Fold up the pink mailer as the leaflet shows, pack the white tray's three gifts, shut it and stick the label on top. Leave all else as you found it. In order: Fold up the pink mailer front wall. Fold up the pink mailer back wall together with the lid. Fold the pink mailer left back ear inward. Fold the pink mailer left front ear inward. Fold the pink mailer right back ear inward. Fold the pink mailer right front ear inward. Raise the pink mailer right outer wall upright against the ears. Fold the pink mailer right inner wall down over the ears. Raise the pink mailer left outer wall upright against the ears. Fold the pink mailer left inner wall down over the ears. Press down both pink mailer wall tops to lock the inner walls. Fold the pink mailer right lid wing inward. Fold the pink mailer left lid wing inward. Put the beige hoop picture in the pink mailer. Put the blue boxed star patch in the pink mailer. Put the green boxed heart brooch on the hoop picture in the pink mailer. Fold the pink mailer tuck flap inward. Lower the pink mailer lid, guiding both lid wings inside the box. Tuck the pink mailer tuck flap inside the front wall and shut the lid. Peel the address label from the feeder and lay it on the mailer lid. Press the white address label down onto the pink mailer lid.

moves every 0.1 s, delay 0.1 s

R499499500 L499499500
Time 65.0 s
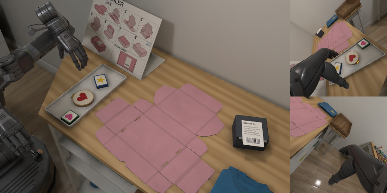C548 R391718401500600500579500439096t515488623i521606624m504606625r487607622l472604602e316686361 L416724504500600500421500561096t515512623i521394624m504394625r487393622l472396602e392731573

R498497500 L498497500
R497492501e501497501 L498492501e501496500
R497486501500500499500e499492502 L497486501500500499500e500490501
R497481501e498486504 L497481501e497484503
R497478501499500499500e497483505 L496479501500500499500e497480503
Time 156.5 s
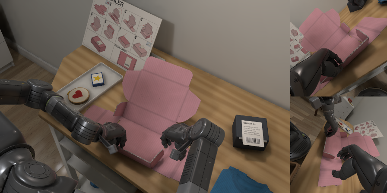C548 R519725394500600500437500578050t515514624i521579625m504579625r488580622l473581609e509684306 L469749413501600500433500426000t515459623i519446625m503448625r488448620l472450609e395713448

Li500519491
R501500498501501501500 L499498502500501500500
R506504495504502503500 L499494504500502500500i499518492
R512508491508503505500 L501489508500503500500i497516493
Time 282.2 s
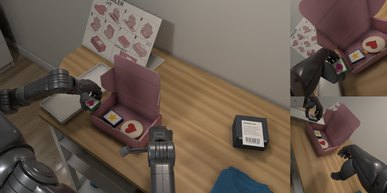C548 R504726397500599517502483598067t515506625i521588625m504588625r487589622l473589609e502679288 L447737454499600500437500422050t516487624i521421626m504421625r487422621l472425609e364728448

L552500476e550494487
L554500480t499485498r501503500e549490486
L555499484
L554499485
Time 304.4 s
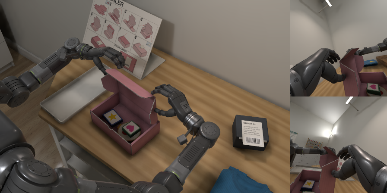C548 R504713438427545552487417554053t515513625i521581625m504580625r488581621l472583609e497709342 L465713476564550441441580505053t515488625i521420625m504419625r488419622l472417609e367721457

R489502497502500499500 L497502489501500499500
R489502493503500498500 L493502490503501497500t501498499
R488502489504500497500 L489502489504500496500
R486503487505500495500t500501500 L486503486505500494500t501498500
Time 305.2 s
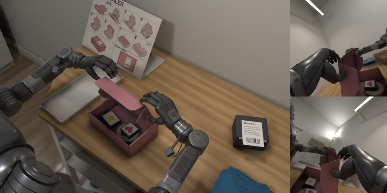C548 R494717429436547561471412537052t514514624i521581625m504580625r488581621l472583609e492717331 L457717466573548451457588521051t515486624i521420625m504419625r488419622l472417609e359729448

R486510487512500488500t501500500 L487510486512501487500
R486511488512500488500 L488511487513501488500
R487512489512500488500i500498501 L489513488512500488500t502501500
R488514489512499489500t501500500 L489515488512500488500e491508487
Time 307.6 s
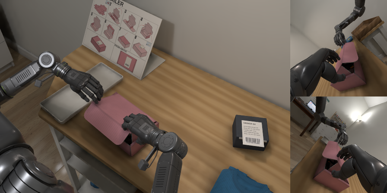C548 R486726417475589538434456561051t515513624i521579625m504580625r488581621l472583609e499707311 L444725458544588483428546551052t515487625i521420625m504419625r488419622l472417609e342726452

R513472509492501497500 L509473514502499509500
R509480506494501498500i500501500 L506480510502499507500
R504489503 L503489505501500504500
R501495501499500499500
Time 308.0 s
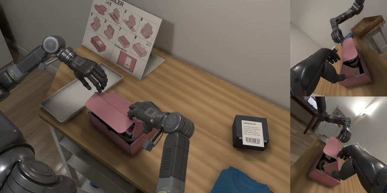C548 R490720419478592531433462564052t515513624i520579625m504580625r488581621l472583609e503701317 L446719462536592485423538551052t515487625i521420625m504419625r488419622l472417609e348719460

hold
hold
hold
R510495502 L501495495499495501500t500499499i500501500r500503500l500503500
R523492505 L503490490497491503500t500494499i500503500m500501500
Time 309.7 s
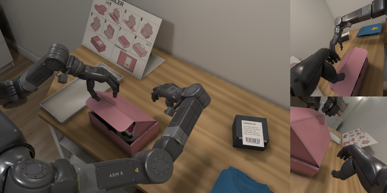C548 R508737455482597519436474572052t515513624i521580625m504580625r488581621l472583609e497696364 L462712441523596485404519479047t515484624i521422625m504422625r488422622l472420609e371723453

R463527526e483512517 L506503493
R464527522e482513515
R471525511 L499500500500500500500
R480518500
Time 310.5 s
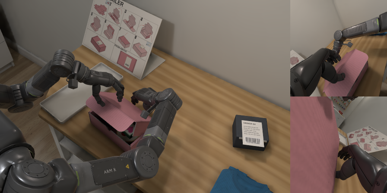C548 R490753464483597519436474572052t515514624i521580625m504580625r488581621l472583609e490704368 L464714439521597485405516472047t515484624i521422625m504422625r488422622l472420609e373723451

hold
hold
R498499498 L498501498500500499500
R496499496 L496503497
R494499495 L494506496501500498500
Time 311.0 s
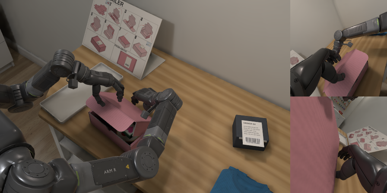C548 R490753463483597519436474572052t515514624i521580625m504580625r488581621l472583609e490704367 L464715439522596485406517472047t515484624i521422625m504422625r488422622l472420609e372724451

R493499494 L494506495501500497500
R494499495 L495506495501500497500
R496500496 L496504496501500497500
L496504498502500494500
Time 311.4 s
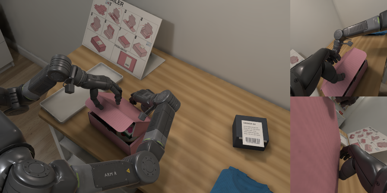C548 R488753462483597519436474572052t515514624i521580625m504580625r488581621l472583609e491706364 L462717438525596486406520472047t515484624i521422625m504422625r488422622l472420609e368727449

R498499499 L497505499503500490500
Rt500499500 L496506499503500488500
R499499499 L497506499503500487500
L498507501504500488500
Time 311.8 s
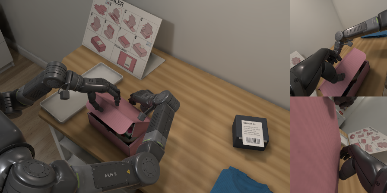C548 R487753461483597519436474572052t515513624i521580625m504580625r488581621l472583609e491706364 L462719437538592489410534473047t515484624i521422625m504422625r488422622l472420609e358731445

L500509502503500489500
L503511504502500493500t500500501
L505513506t500499501
L508512507499500504500
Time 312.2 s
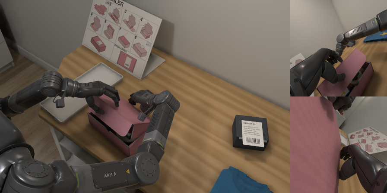C548 R487753461483597519436474572052t515513624i521580625m504580625r488581621l472583609e491706364 L463723439549587493415545474049t516486625i521422625m504422625r488422622l472420609e352733442

L509511507498500508500t499497500
Rt501501500 L510507507497500511500
L509506506497500512500t498496499
Ri501501500 L507504505497500510500t497495499
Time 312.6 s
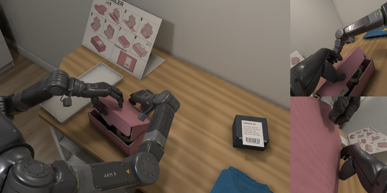C548 R488753461483597519436474572052t514513624i520580625m504580625r488581621l472583609e491706364 L465727442538592490410534473050t517487625i521422625m504422625r488422622l472420609e359730446

L505504503498500507500t497494499
Rt502501501 L502504502t497493499
L500505500t497492499
L499508499t496492500
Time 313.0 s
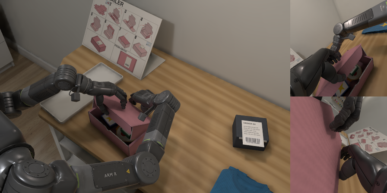C548 R488753461482597519436474572052t514513625i521580625m504580625r488581621l472583609e491706364 L467729442530594487407526472049t516486624i521422625m504422625r488422622l472420609e362729447

L498510499t496492500
L497511498501500499500
L497511498501500498500
L496512497501500497500i500501500
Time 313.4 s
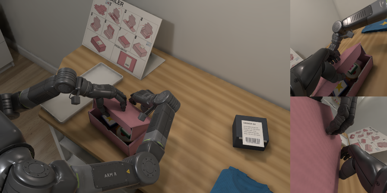C548 R488753461483597519436474572052t515513625i521580625m504580625r488581621l472583609e491706364 L466733442532594488408528473048t515484625i521422625m504422625r488422622l472420609e359731445

Rt502501499 L495512497501500497500
L494511495501500498500i499501501
L494510494m499502501
Rt501499500 L493509493499500503500i499502500
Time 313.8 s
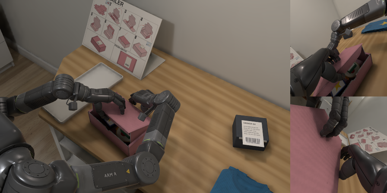C548 R488753461482597519436474572051t515514624i521580625m504580625r488581621l472583609e491706364 L465736441536593489409532473049t514484625i521421626m504420625r488422622l472420609e354733442

L493508492498500507500t499494499i500503500m500504501
L496507493497500510500m501506501
L499506495496500512500t501493499m501504500r500503500l500503500
Ri500501501 L501507497496501514500t501489499i500504499m501505499
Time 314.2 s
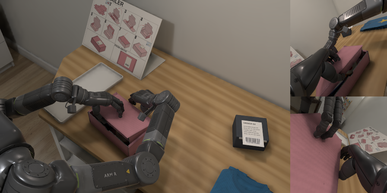C548 R488753461483597519436474572052t516513624i521580625m504580625r488581621l472583609e491706364 L463738439530595488408525471053t515486625i521422626m503415626r488422622l473420609e356732442

L503508499495501515500t500487499
L505510501495501514500t500484498i500504499m501506499
L505513503496501511500t499481498m501506500
Ri501499499 L505515504t498478497i500503500
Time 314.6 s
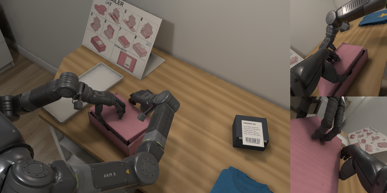C548 R487753461483597519436474572052t515513624i521581626m504580625r488581621l472583609e491706364 L464739439517597484405512471057t519493625i521425625m503417624r488423621l473423609e363730445

L503514503
L503511503497500504500t496473497i500502500m501505501
L502505502t496477497m500503500
Lt496476497
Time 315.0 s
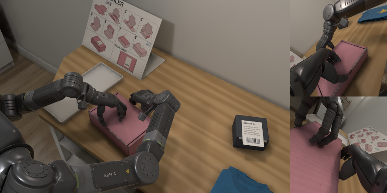C548 R488753461483597519436474573052t514513624i520579625m504580625r488581621l472583609e491706364 L464742439514598483405508471053t521492625i521428625m504420625r488425621l473423609e364730445

Rt502499501
Ri502501500
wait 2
Rt503501500e503498497
Rt503502500e507494496
Re510490496
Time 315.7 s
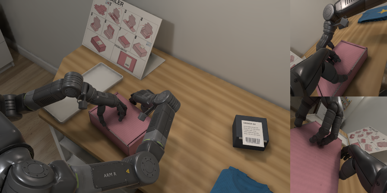C548 R488753461483597519436474573053t515512625i521580625m504580625r488581621l472583609e492704364 L464742439514598483405508471053t521492625i521429625m504420624r488425621l473423609e364730445

Ri502501501e510489497
Re509489497
hold
Rt503502500i502500500
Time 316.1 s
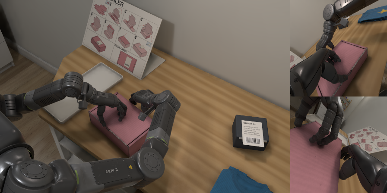C548 R488753461483597519436474573053t515513625i521581626m504580625r488581621l472583609e495700364 L464742439513598483405508471053t521492625i521429625m504420624r488425621l473423609e364730445

hold
Rt503502499
hold
Ri502499499
R501498500t501504500i501496499m500496500r500496500l500495500 L501503502
R511494503t500504501i500491500m500490500r500490500l500494500 L501497502
R523488501i500494500m500495500r500494500l500494500 L501488503499502501500
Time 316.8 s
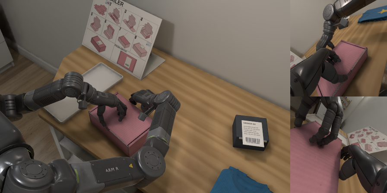C548 R489753462482597519436474573047t516517624i521579625m504578625r488579621l472580609e495700365 L464742439513598483405508471051t520490625i521429625m504420625r488423621l473423609e364730445

R531481487t499503500i500496500m500495500r500495500l500494500 L500473506500505499500t496483497i500499500
R535476472t499504500i500496500m500497500r500497500 L498468509501508498500t497506501i500495501m500502501r499500500l500499500
R537474464t500504500e521487471 L495475513503513496500t498513502i500494501m500500501r500497500l500497500
R532478467t500505500i500498500e517487475 L495487514504514495500
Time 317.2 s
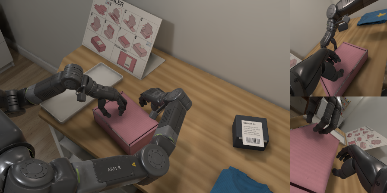C548 R504744454483597519436474572034t515522624i521571625m504571625r488571621l472573609e501695359 L464732443514598483402511482041t515479624i521424626m504423625r487424622l473422609e366726451

R519488481t501518496i500491498m500494499 L497495510502509496500i500498500
R505495494500500500500t500504499i500498500m500499500
R498499501t500496500i500502500m500501500 L499500500
Ri500505501
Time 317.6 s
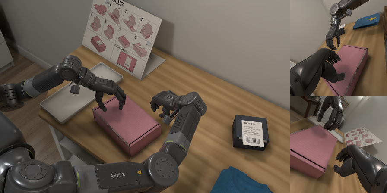C548 R509741449483597520436474572024t515529623i521567625m504569625r488571621l472573609e503693355 L464731446516597484402514490046t515483624i521422626m504422626r488422622l473420609e364724453

Rt500495501
R507495492500501499500 L498498503501504499500
R522490480501503499500 L496496511503510497500
R537488471502507498500 L495493518504515494500
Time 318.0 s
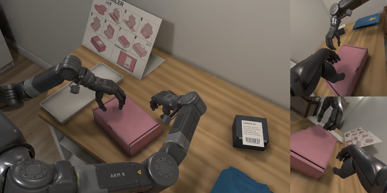C548 R510740447484597520436474573031t515524624i521570625m504570625r488571621l472573609e505693352 L463731447516597484401515494046t515484624i521422626m504422626r488422622l473420609e362723455

R543492468503510497500 L495492520504517493500
R544497469503512496500 L495492519504517493500
R545499470504514496500e506497470 L495493519504517494500
R545499471504515495500e505497471 L495493520504517493500
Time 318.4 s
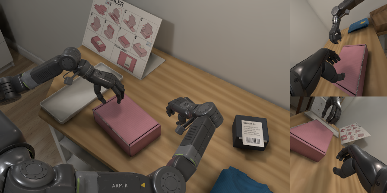C548 R531738434492596527449473582031t515524624i521570625m504570625r488571621l472573609e508692339 L461728456521597486405524521046t515484624i521422626m504422626r488422622l473420609e359719461

R545499471504515495500e503498474 L495493520504517493500
R545500471504514495500e502500478 L495494518504515494500
R545499472504514495500e501499482 L496494514503511495500
R545500471504514495500e500499485 L497497509502508497500
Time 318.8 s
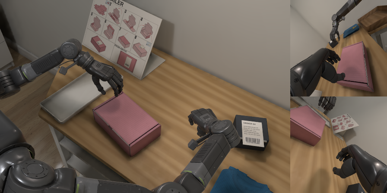C548 R550738423505594533464471589031t515524624i521570625m504570625r488571621l472573609e509691330 L460726463527595486414530541046t515484624i521422626m504422626r488422622l473420609e359716464

R546499470504515495500e500499487
R545499471504515495500e500500491
R545499471504515495500e501501495 L499499499
R544499472504514495500e501500500
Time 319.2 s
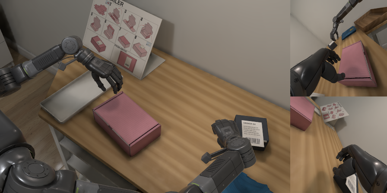C548 R570738411518592536481467593031t515524624i521570625m504570625r488571621l472573609e509691326 L460725464527595486416531544046t515484624i521422626m504422626r488422622l473420609e359715465

R544500472504514495500e501499504
R542501479506515494500e500501509
R539505488509516493500
R527509500510513493500
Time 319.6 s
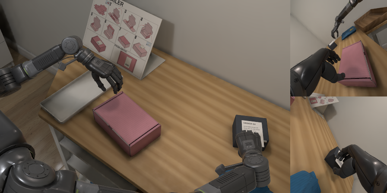C548 R587739403530588538496462592031t515524624i521570625m504570625r488571621l472573609e509692329 L460725464527595486416531544046t515484624i521422626m504422626r488422622l473420609e359715465

R514511509509510493500
R503508512506506495500
R499503508
hold
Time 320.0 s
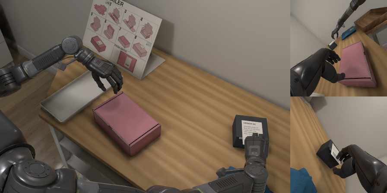C548 R593743406541581543504452587031t515524624i521570625m504570625r488571621l472573609e507696334 L460725464527595486416531544046t515484624i521422626m504422626r488422622l473420609e359715465

hold
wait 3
L498499500
R498498501 L498499501
hold
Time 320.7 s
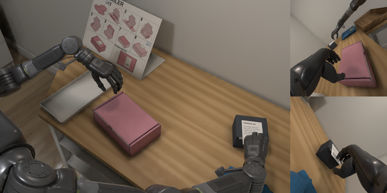C548 R593743406541580543504452587031t515524624i521570625m504570625r488571621l472573609e507696334 L460725464527595486416531544046t515484624i521422626m504422626r488422622l473420609e359715465

hold
R498498500
hold
R498498500 Lt500497500i500504500m500503500r500503500l500503500
R499499504501501499500 Lt500491500i500509500m500509500r500509500l500508500
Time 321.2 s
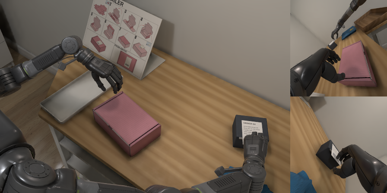C548 R593743407541580543504452587031t515524624i521570625m504570625r488571621l472573609e507696334 L460725464527595486416531544045t515483624i521423626m504423626r488422622l473420609e359715465

R500500508502502498500 Lt500488500i500513500m500513500r500512500l500512500
R501501513502502498500 Lt500489500i500513500m500513500r500513500l500512500
R501500516501503498500 Lt500489500i500507500m500511500r500511500l500512500
R501499519500504497500 Lt500496500i500507500m500506500r500506500l500505500
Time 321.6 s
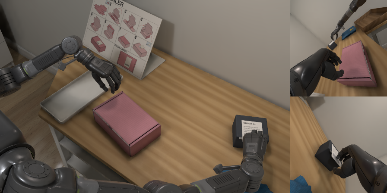C548 R594743412545578543506450586031t515524624i521570625m504570625r488571621l472573609e506696339 L460725465527595486416531544014t515468625i521438626m504439626r488439622l473437609e359715465

R501498518499504497500 Lt500497500m500504500r500504499l500504500
R501498515499503498500 Lt500498499i500503499m500502499
R500498510499503499500 Lt501493498i500505498m500503499
R499498506 Lt500499500i500501500m500500499
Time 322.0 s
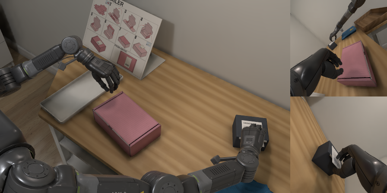C548 R595743418549578540508450586031t515524624i521570625m504570625r488571621l472573609e505695344 L460725465527595486416531544005t515463623i521444625m504443625r488441621l473439609e359715465

Lt500496499i500502499m500501499
Lt501493498i500504499m500502499
Lt500501501i500498501m500499501
hold
